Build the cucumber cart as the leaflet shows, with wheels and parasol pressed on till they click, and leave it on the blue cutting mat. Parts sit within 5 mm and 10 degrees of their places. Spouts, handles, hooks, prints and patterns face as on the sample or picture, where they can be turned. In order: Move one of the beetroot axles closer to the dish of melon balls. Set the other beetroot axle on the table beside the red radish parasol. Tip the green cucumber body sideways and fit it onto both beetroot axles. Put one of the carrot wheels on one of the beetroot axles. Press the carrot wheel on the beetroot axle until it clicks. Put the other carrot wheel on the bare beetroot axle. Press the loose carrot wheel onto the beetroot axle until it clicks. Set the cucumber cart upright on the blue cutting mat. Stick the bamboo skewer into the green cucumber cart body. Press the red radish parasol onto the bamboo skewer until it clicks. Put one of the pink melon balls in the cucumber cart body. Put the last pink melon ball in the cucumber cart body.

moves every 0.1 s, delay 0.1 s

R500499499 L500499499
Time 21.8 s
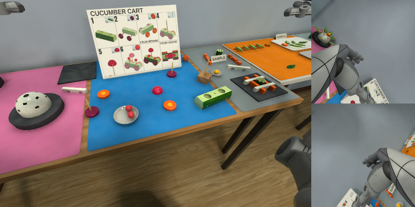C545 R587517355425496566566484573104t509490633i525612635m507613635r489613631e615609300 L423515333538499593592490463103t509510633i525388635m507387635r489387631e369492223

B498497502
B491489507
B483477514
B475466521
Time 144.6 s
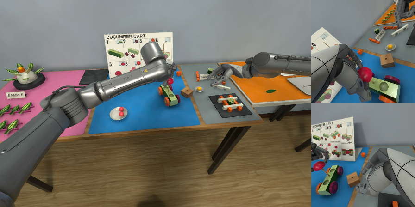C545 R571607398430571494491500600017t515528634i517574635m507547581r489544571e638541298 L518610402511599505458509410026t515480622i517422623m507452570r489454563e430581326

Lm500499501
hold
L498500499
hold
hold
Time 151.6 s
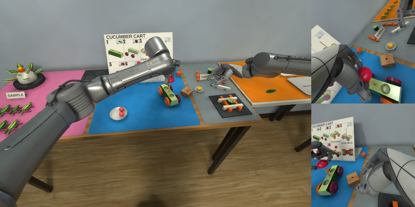C545 R571607398430571494491500600017t515528634i517574635m507547581r489544571e637541297 L520610404507600499458502409027t515480622i517421623m507453576r489456568e436576327

Li500502500
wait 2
L499499497502500499500
L498499495504500499500t500499499
L497499493505500498500
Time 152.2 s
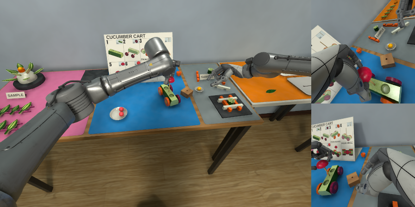C545 R571607398430571494491500600017t515528634i517574635m507547581r489544571e637541297 L520610404508600500458504409027t515480622i517421623m507453576r489456568e436577327

L496498493505500498500
L497499494504500498500t500498500
hold
L499499498500500500500
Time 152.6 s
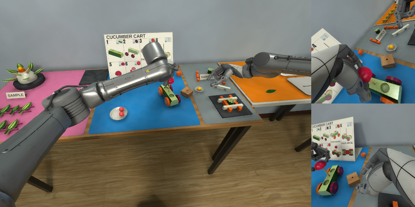C545 R571607398430571494491500600017t515528634i517574635m507547581r489544571e638541298 L519610402510599507459510410027t515480622i517421623m507453576r489456568e432580326

hold
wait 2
L499499498
Le501497501
L499499498501500500500
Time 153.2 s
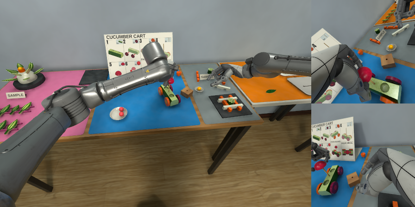C545 R571607398430571494491500600017t515528634i517574635m507547581r489544571e638541298 L519610402510599506459510409027t515480622i517421623m507453576r489456568e431581326

L499499498t500500501i500500499
L499499498t499503503i500497500
Lt499503504i500496501
Lt499503503
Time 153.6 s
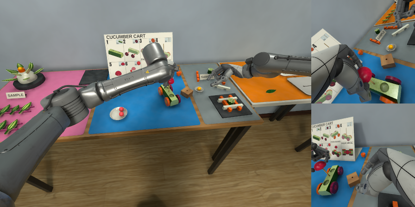C545 R571607398430571494491500600017t515528634i517574635m507547581r489544571e638541298 L519610402510599507459511410029t514482624i517419623m507453576r489456568e431580326

Lt500501500i500497502m500500502r500500501
Lm500500503r500500502
Lr500500503
Lt500500499m500500502
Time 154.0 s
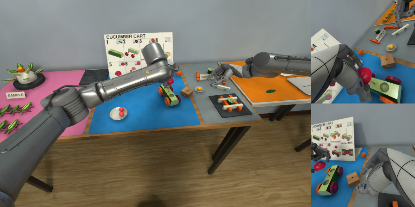C545 R571607398430571494491500600017t515528634i517574635m507547581r489544571e638541298 L519610402510599507459511410033t514483625i517416625m507453578r489456569e431580326

hold
Lr500500501
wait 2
L499499498499500500500
L499499498498500500500
L499498498496500501500
L499498499495500502500
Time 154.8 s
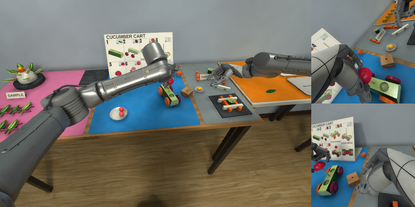C545 R571607398430571494491500600017t515528634i517574635m507547581r489544571e638541298 L519610402510599506459510409033t514483624i517416625m507453580r489456571e431580326

L499498499496500502500
L499499498497500501500
hold
hold
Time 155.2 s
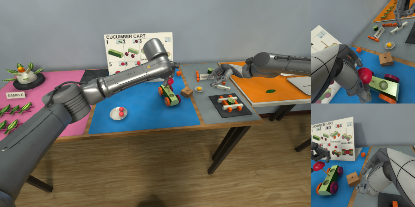C545 R571607398430571494491500600017t515528634i517574635m507547581r489544571e637541297 L519610401508600500459503409033t514483624i517416625m507453580r489456571e433577327

hold
Lt501497498i500504498
Lt501493498i500507498
Lt502490499i501510499
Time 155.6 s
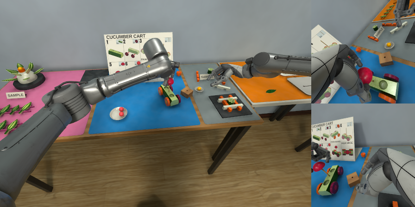C545 R571607398430571494491500600017t515528634i517574635m507547581r489544571e638541298 L519610401507600499459503409032t514483624i517417625m507453580r489456571e433577327

Lt501491500i501510500
Lt499502501i500502499r500500499
Lm500500498r500500498
Lm500500497r500500497
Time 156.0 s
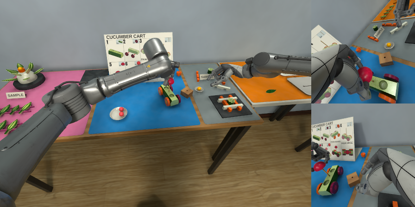C545 R571607398430571494491500600017t515528634i517574635m507547581r489544571e638541298 L519610401508600500459503409025t515479623i517422625m507453580r489456571e433577327

Lt500498498
Lm500500498
Lr500500499
Lt500498500i500502500
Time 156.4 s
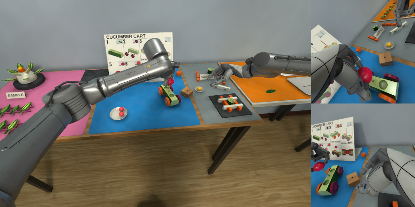C545 R571607398430571494491500600017t515528634i517574635m507547581r489544571e638541298 L519610401507600499459503409027t515480622i517422623m507453577r489456568e433577327

Lt500498500
hold
Lt500499500i500501500
Li500500499
hold
L499499499
Li500501500
hold
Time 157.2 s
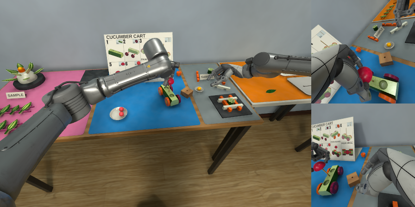C545 R571607398430571494491500600017t515528634i517574635m507547581r489544571e638541298 L519610401507600500459503409027t515480622i517421623m507453576r489456568e433577327

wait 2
L500499501498500501500
L501499503496500502500t500499499i500502500
L502498505495500502500
L502498504496500502500
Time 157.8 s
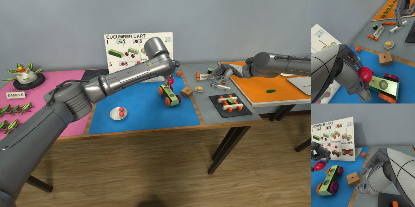C545 R571607398430571494491500600017t515528634i517574635m507547581r489544571e638541298 L519610402506600497458500409027t515480622i517421623m507453576r489456568e435576328

L501498502
L499499499499500501500
L498499499
hold
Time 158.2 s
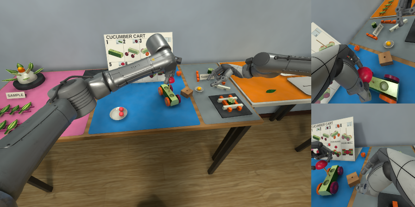C545 R571607398430571494491500600017t515528634i517574635m507547581r489544571e637541297 L520610403504600493458495409027t515480622i517421623m507453576r489456568e438573328

hold
Lt500498500
Li500502500
hold
